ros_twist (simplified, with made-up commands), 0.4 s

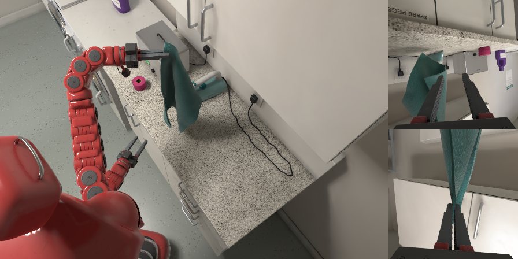R 681 -198 552, 28 -96 -3, 96 28 0, 3. L 534 -72 116, 95 -20 -24, 21 98 0, 40. Camera 14 -415 1290, 47 8 -88, 18 -98 0

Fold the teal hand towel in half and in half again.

right_twist: {linear: {x: 0.000, y: 0.000, z: 0.000}, angular: {x: 0.00, y: 0.00, z: 0.00}}
right_gripper: {position: 0.000}
left_twist: {linear: {x: 0.000, y: 0.000, z: 0.000}, angular: {x: 0.00, y: 0.00, z: 0.00}}
left_gripper: {position: 0.040}
